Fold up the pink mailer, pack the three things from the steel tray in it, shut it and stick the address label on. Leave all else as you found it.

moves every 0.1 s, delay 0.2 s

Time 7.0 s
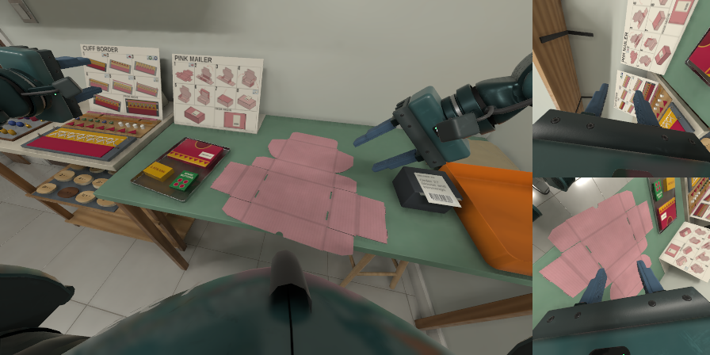C546 R555556323450579536439438550054e635519249 L412531360514510598478597493045e371520239 E505546

R508514497497512504493 L566519489511531519494
R507514498496512504500 L564520488511530520500
R507515498495513504494 L563522486512530521495
R506516498494513503500 L562525484513529522500
R506515499494513503494 L559528483513528522494
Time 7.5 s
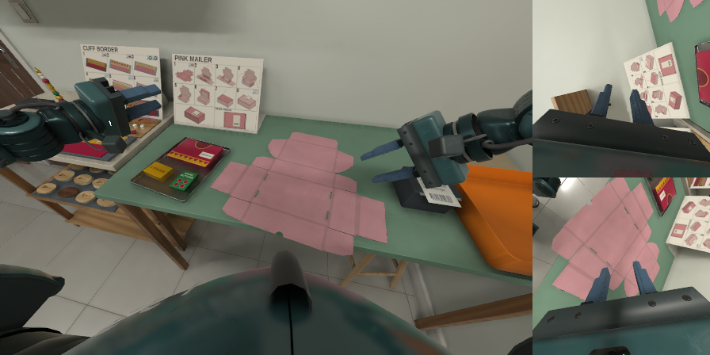C546 R559564321453577543457438566035e637524244 L447542354563507577452582532028e370534250 E505546

R505515500494513503500 L554531484514527524500
R504516500494513503494 L549534485515526525496
R503517501493513503500 L543536487515525525500
R503517501492514504494 L537537489514524526495
R502518502492514504500e498496507 L532538492514524527500
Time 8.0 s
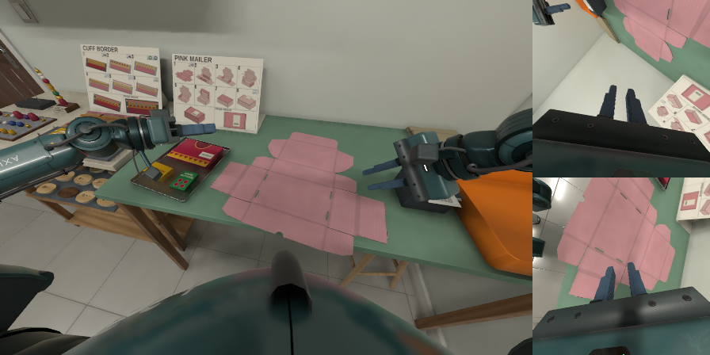C546 R561572321460580544478444580023e637526244 L474560346586526543450545573018e376547268 E505546

R502519503492515503483 L528538496515523528487
R501519504492515503500 L521538501515521529500
R500519503491515504500 L513535505516519529503
R499519503491515504508 L507532511516518530500e525492532
R498520503491516503500 L502529516516517531495
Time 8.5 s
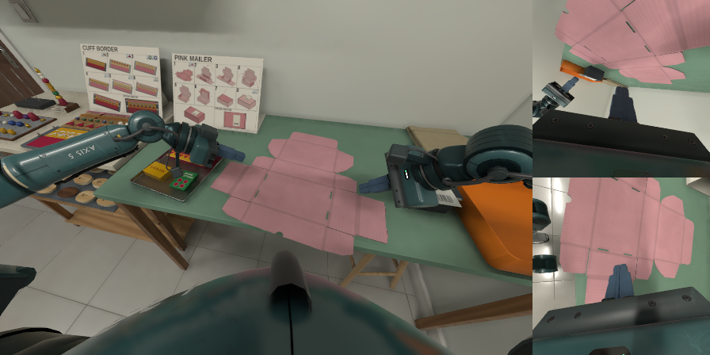C546 R562583323466584542508459591000e636524250 L488581346573565519477497597005e388551287 E505546

R498520504491516503500 L497525521516516532500
R498519504492515503494 L495522522516515531500
R498512503495509502500 L496512516511509520500
R499504501 L499504506
R499500500500501500500 L499501500500500501500
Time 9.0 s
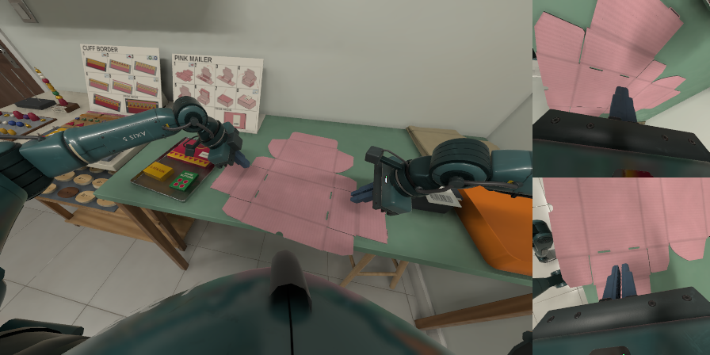C546 R561592325471588538530471591000e633523258 L486592355542588523508472596000e401546301 E505546

hold
L500500500500500500500
hold
hold
R502514501 L499515501
R504527502500499500500e500515504 L498530501500499500500
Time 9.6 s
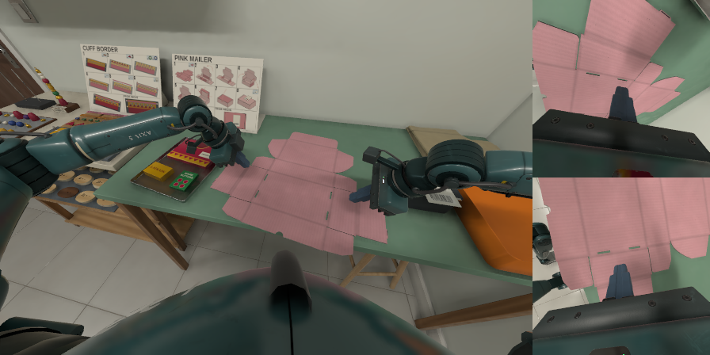C546 R561592325472588538531471590000e633523259 L486592355541588523509471595000e402546302 E505546

R504534503 L498538501
R504532503 L498535502
R503529501 L498531501
R501525500 L498525498
R500514496 L497514487
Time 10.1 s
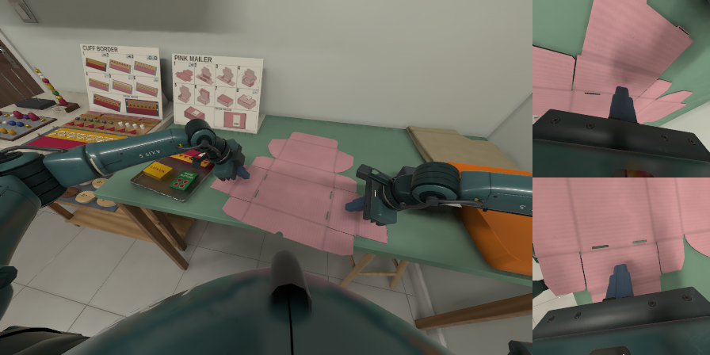C546 R563609326471588538530471591000e633530262 L485610355541588523508471596000e402553300 E505546

R501506492 L494507474
R501506489 L492507464
R501506487498500500500e504509491 L492508462
R501506487 L493508461
R501506487 L493508463
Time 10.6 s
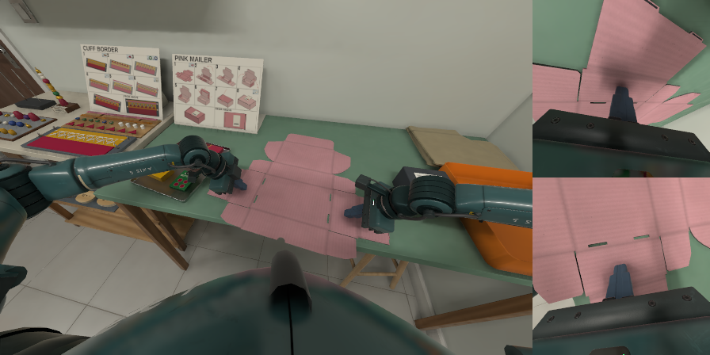C546 R563609323471587539530470590000e634533259 L482611343541587526507469595000e396554294 E505546

R500506491 L495507475
hold
R500506496 L499507495
hold
R500503497 L500504495497500501513
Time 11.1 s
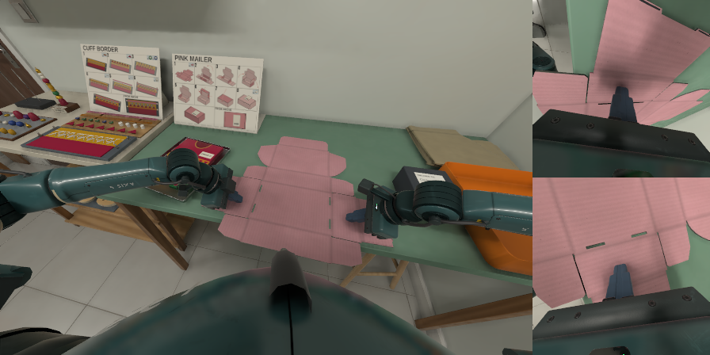C546 R563609321471587539530470590000e635534257 L481611336541587525507469595000e392554290 E505546

R496491500495499501500 L501492493e501492503
R490478504493497503500 L504480490499500503527
R482478510491494506500 L511479484501500505500
R477490513488493508500 L517488477502501507523
R475498516486493509500 L520496473503501509500
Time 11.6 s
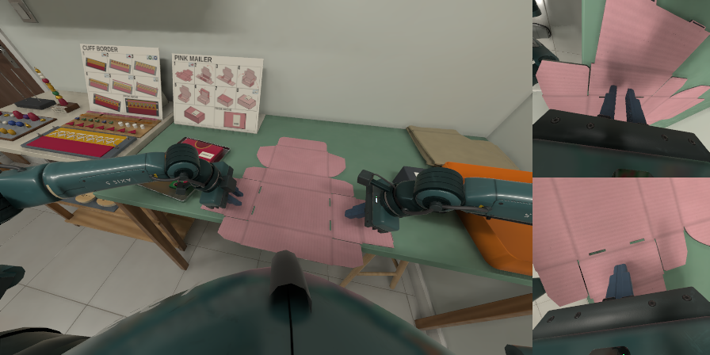C546 R558603323464589527526482595000e633531261 L484604330537590524509470595031e393551293 E505546

R475500516486493509500 L521499471503500510518
R475500515487493509500 L522500469503500510500
R475500514487492509500 L521501469503501510518
R475500515487492509500 L521500470503501510500
R475502515487493509500 L521500470503500510518
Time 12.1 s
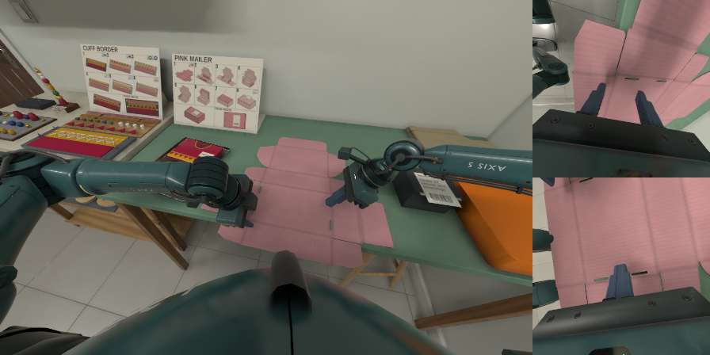C546 R544603331448585498513510599000e623533278 L496604314521593529516467593066e408553304 E505546

R477508513488494508500 L522500470503500510500
R480515511490494507500 L520502472503501509500
R488518507494497504500 L514509486502501506500
R496516503 L506518500
R500509500 L502522507
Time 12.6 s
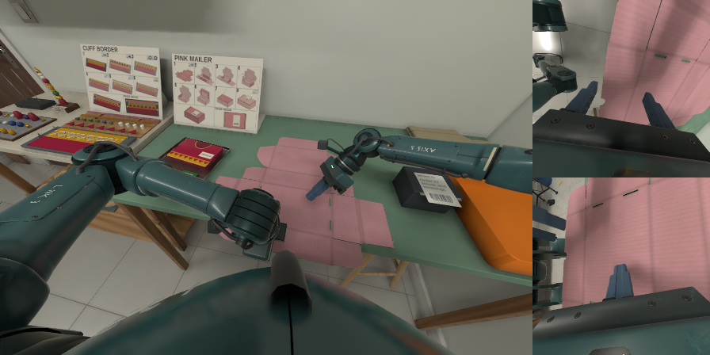C546 R534608336440577479502528596000e610543290 L505605303508594533521466591080e432556313 E505546

L502521510
L504516514
L505507518
L504493514
L503481510501500499494
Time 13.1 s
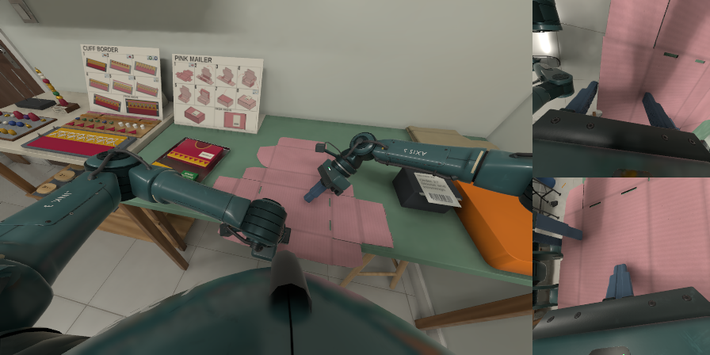C546 R534609337439577479502528596000e610543290 L507614309507594533522467592081e432559312 E505546

L503475510
R499506497 L504474513501499499489
L505476517
L507479521501499499487
L507484524
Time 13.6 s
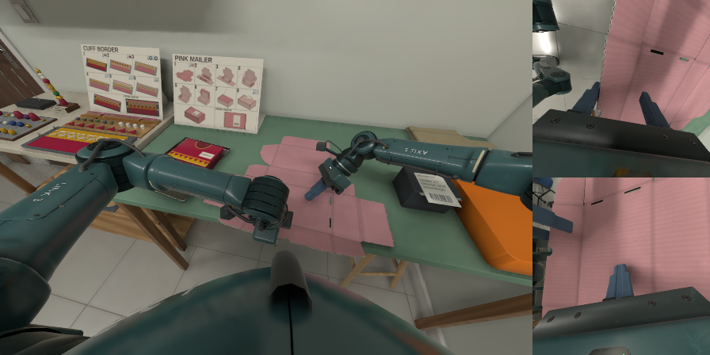C546 R535609338439577480503527596000e610543290 L508602314507594533522467592062e431553314 E505546

L507490526501500500484
L507498526
L507506527
L506512525
L504517522
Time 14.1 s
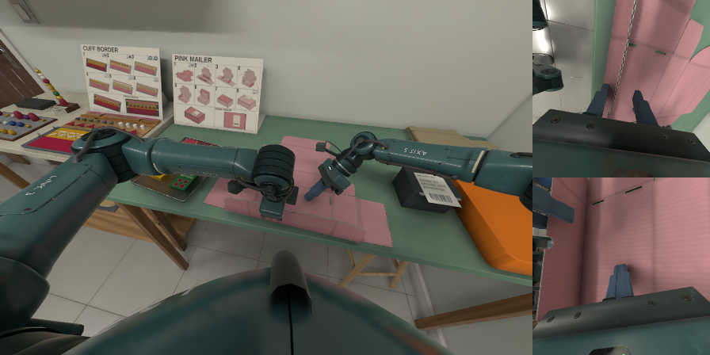C546 R535609337439577480503527596000e610543290 L511600327507594533522467592042e433550315 E505546

L503521518
L502523514
L501521510
L500518508
L498507500500499500500
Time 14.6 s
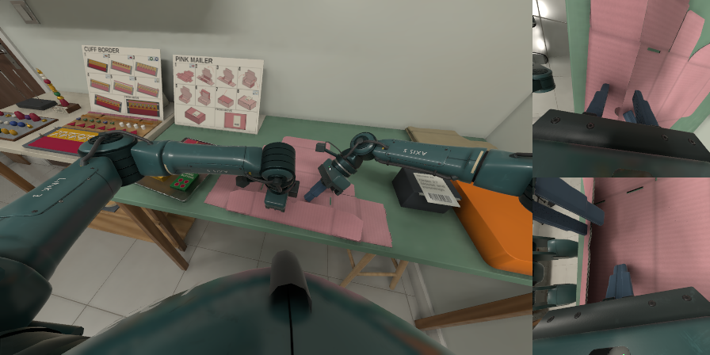C546 R535609338439577481503527596000e610544291 L513604332508594532522467592042e434552315 E505546

L496496490499499500489
L493490479496500501500
L492490472493500502483
L493499473490500503500
L494511477489500503489
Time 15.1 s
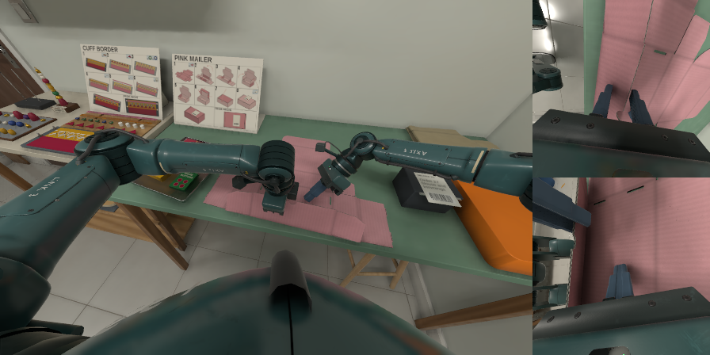C546 R535609337439577479502528596000e610543290 L510601324506596526522473594023e433551315 E505546

L496524485492500502500
L498529494495500501500
L499519499
L500508500
hold
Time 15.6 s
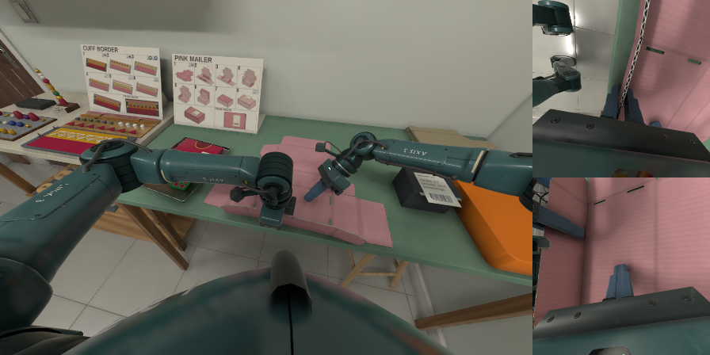C546 R534609337439577479502528596000e610543290 L509611317503599514522486596012e433556313 E505546

L500500500500500500488
hold
hold
hold
hold
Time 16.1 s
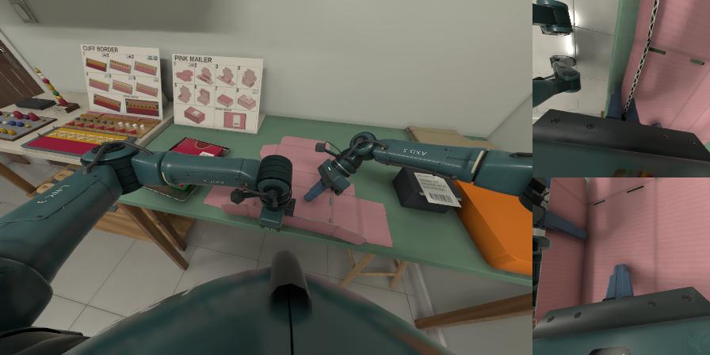C546 R534609337439577479502528596000e610543290 L509611317503599514523485596003e433556313 E505546

hold
R508484502496504501512e505491497
R518464506491509502521e511483492
R530458511486515505500e514486489
R537469513481519506522
R542475516479522507500
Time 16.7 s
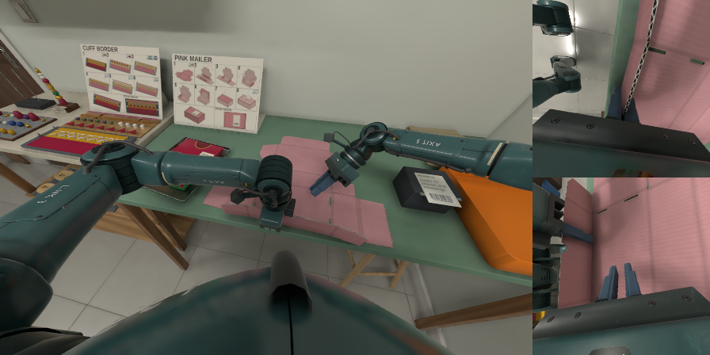C546 R541598339434572478512539591021e614539288 L509611317503599514523486596003e433556313 E505546

R541477516479522508519
R541477516479521508500
R540478516480521507519
R537479514480521507500
R533482511479522507519
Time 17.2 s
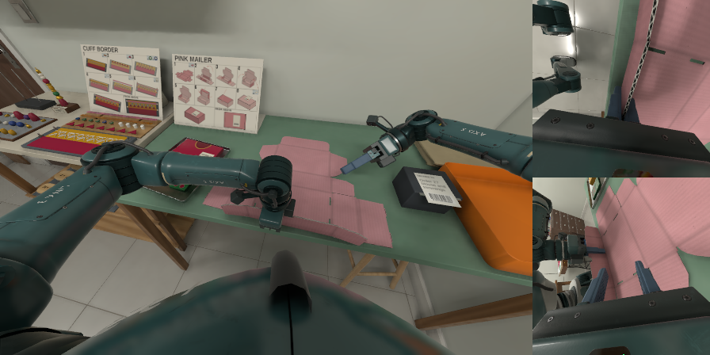C546 R565584348416552485537575555062e618539283 L509611317503599514522486596003e432556313 E505546

R529485509479522508500
R526487508480521508519
R525488507480521507500 L500500498
R522489506481520507500 L499499496499500500500
R515492504486515505500 L498491496498500496500
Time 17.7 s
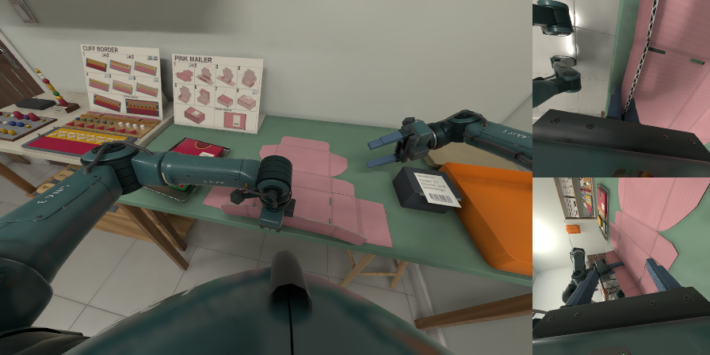C546 R578577352408539501539591513090e623540278 L509611317503599514522486596003e432556313 E505546

R506496501491509503506 L498481498497500491500
R501497501495505502500e503495496 L497476501497500488500
R500497500496504502504 L496476501497500488500
R498498501495504502500 L496477501497500488500
R495500502495503502500 L495477501497500488500
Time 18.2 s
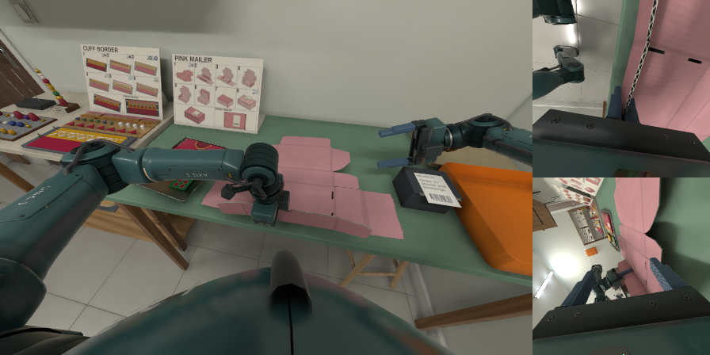C546 R582574353407534511533594490100e626538274 L507602316518598510521486597003e423554311 E505546

R490503503496499501500 L494477501497500488500
R484506504497495501486 L493479502497500489500
R475509506497492502500 L495487501
R469512507496490502476
R466513507496489502500
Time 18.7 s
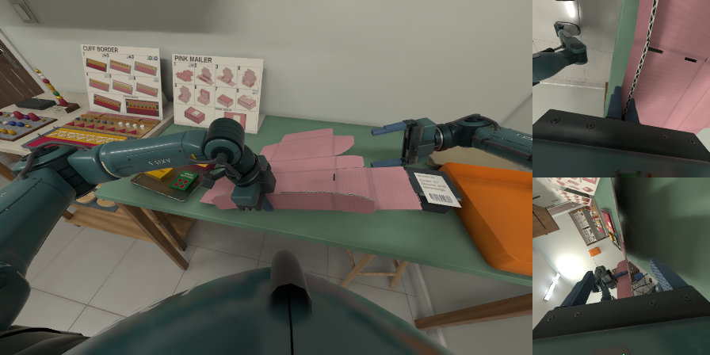C546 R575576355405532505531594484088e622540279 L504591317535593506518487597003e412553306 E505546

R466513507497490501480 L501500500500500499500
R468511506498491501500
R471511504498493501481 L500500500
R472510504498495501500
R474509503498495501484
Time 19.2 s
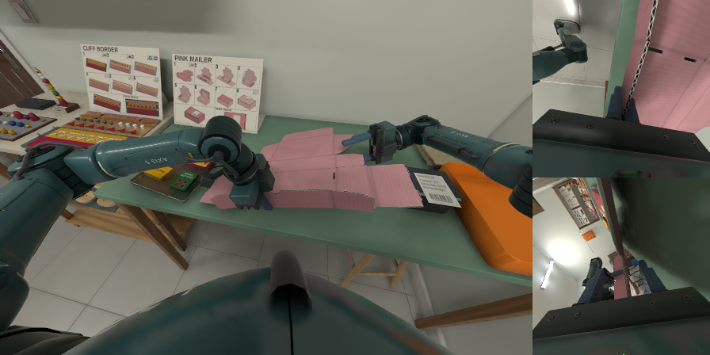C546 R558582358405529487531594484050e606546293 L504591317536593506518487597003e412553306 E505546

R483506502
hold
hold
R501500500500500500488
hold
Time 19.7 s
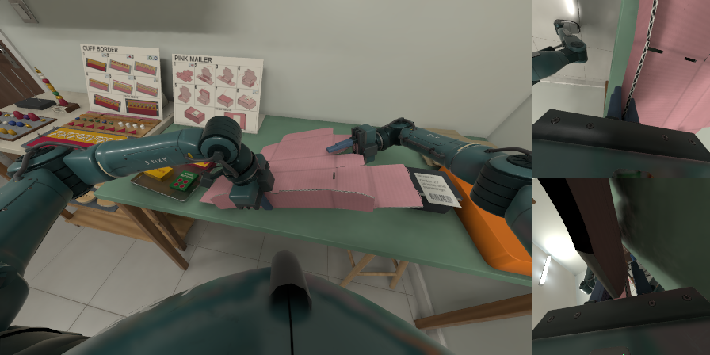C546 R551585359406528482531594484034e600549296 L504591317536593506518487597003e412553306 E505546

hold
hold
R500500500500500500478
hold
hold
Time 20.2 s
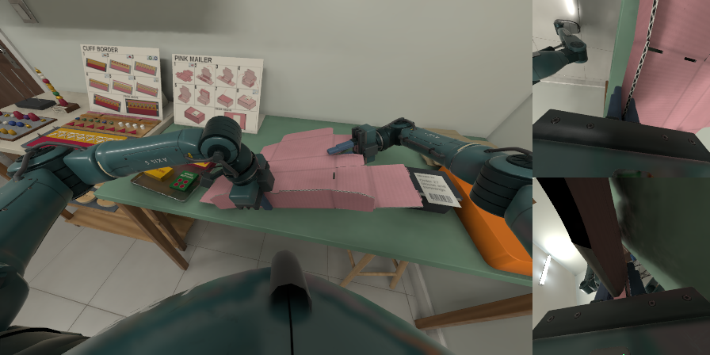C546 R551585359406528482531594484014e600549296 L504591317536593506518487597003e412553306 E505546

hold
hold
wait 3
R500499500501500499500
R499497500507497498500
R498495501514495497500
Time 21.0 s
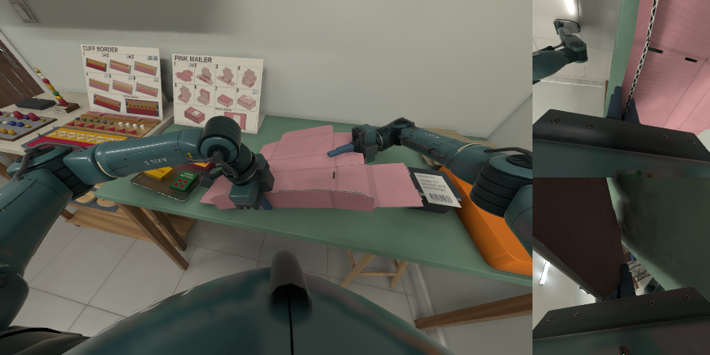C546 R551585359406529482532594485003e600548296 L504591317536593506518487597003e412553306 E505546

R498496501517494497500 L501502501500499501500
R500499501519494498500 L503505502500500502500
R501502501519494499500 L503506502500500503500
R502504500519494499500e505493499 L504507502501499503500
R502506499520494499500e508496495 L504508502501499503500
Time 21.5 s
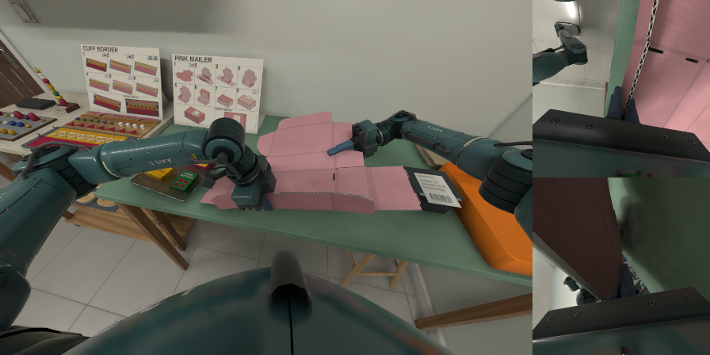C546 R551584359409537482534592517003e602546296 L505593317532595506519487597003e414553307 E505546

R502507499520495500500e510500493 L504509502501500504500
R503509498519495501500e510503492 L504509502501500504500
R502510498519495501500e509503493 L504510502501499504500
R502510497520496501500 L503510502502499504500
R503510497520496501500 L503510502502499505500
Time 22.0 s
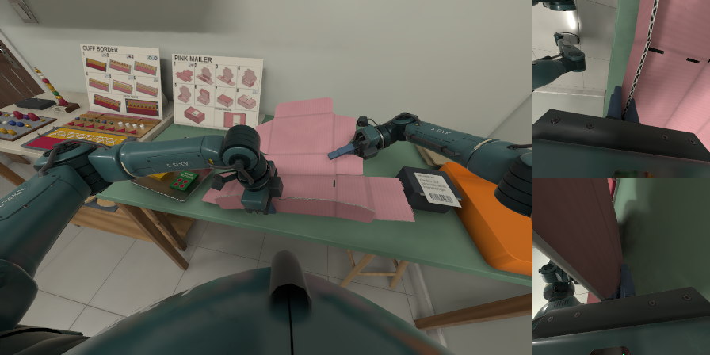C546 R552588359410541488530581550003e606545293 L507599318523597509520487597003e420554310 E505546

R503511497519496502500 L503511501501499505500
R503513497519497502500 L503512501501500505500
R503513496520498502500 L503513501501500505500
R503513495521498502500 L503512501501500505500
R502512496520498501500 L502512501501500505500
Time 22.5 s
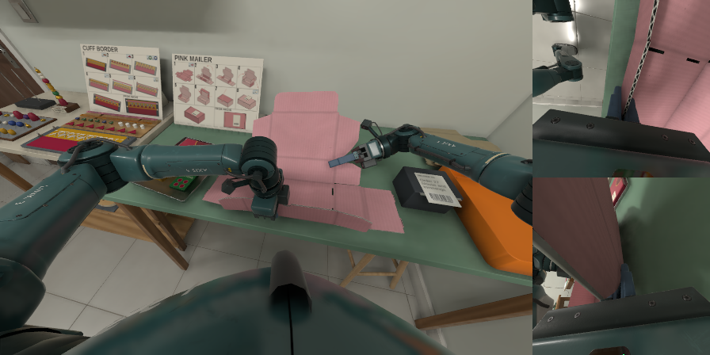C546 R553594357409540497524560576003e612549287 L508605319512599512521486597003e427554312 E505546

R502512496520499501500 L502511501501500504500
R502512495520499501500 L502510501501500503500
R503511496519499500500 L502509501501500502500
R502508498512499499500 L501505501500500500500
L501502501
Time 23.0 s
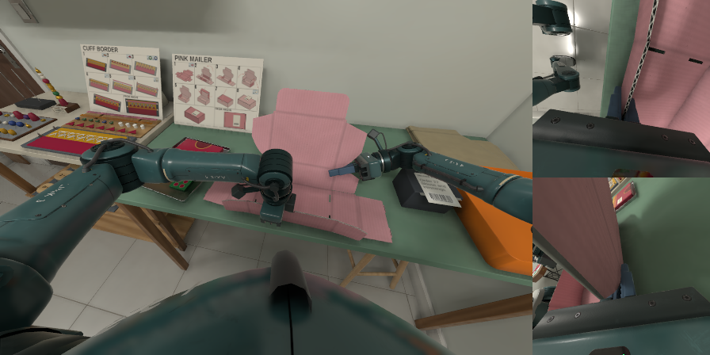C546 R554598355407537507521535591004e618554281 L509610320502599514522486596003e433555314 E505546

R502509499502501499500
hold
hold
R501506499 L501500501500500500510
R500503498 L501499501500500500513
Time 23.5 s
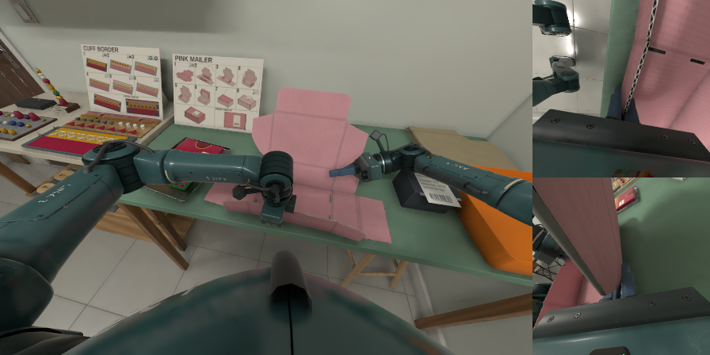C546 R554598355407537508521532593004e619554280 L509611320503599514523486596003e433556313 E505546

R499502498 L500498500
L498497500500500499511
L489495502500500493500
L479492505499500487516
L470491507499500484500
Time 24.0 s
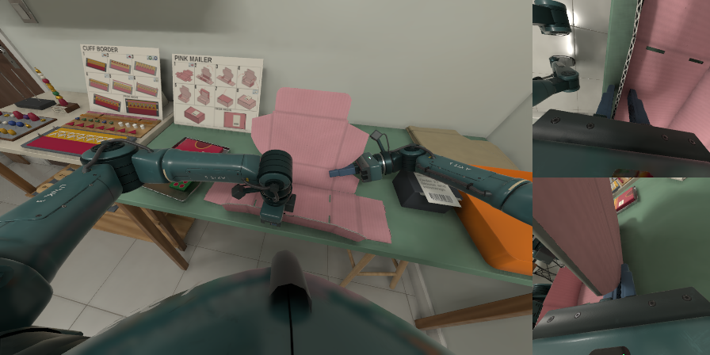C546 R553598354408537509522531592003e619554279 L506609320509599514522484596031e429555312 E505546

L466492508500500484500
L461496510500500489500e443495470
L456498513500500494500e453490471
L455501515
L457502516500500499500
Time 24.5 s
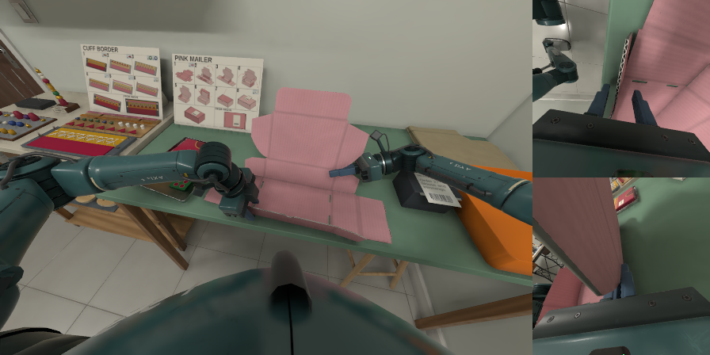C546 R553598354408537509522531592003e619554279 L486606325529595514518480596040e400554299 E505546

L474501519
L492500523
L507498523
L514496521
L519496517
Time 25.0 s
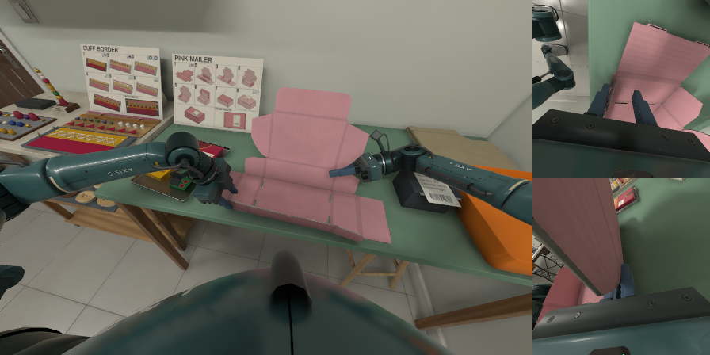C546 R553598354408537509522531592003e619554279 L478606336530594514518480596041e395552294 E505546

L523496513
L525497508
L526498504
L525499500
L525500497
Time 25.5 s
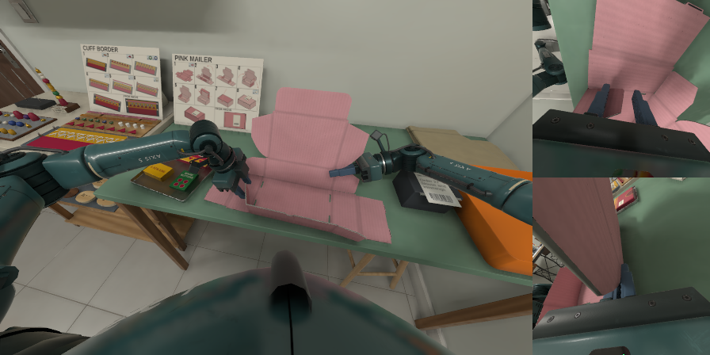C546 R553598354408537509522531592003e619554279 L490604341529595514518480596040e405553302 E505546

L522502490
L518503483
L513504478
R500503501501500500500 L509504481500500500492
L503499505
